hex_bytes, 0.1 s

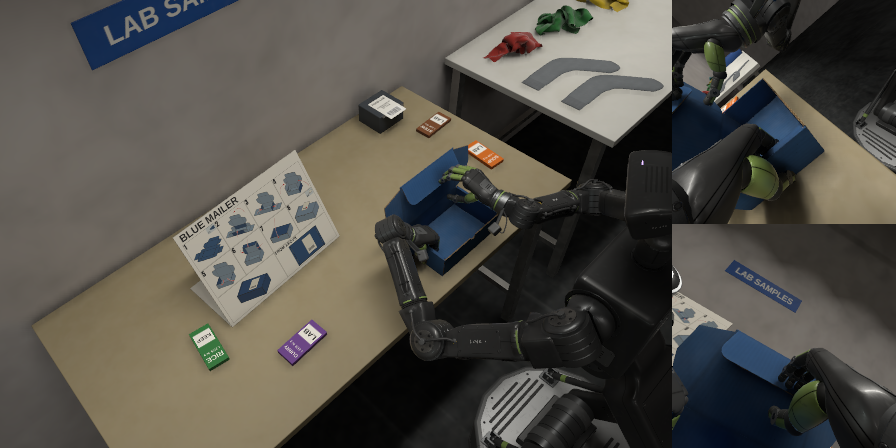R 234 1170 1124, -68 56 48, -38 -82 42, 35, tips 15 21 124, 21 73 125, 4 70 125, -12 73 122, -28 75 109. L 170 1313 992, 7 100 -1, -81 5 -59, 2, tips 16 -37 124, 22 -55 126, 3 -54 124, -13 -52 121, -28 -51 109. Base. Camera 2186, -5 76 65, 100 7 0

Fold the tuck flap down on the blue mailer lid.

8038007EE80C8008059F4800800800800800800800815805800800800800800800800800800800800800FFF800800800800800800800800800800800800800800800800800800
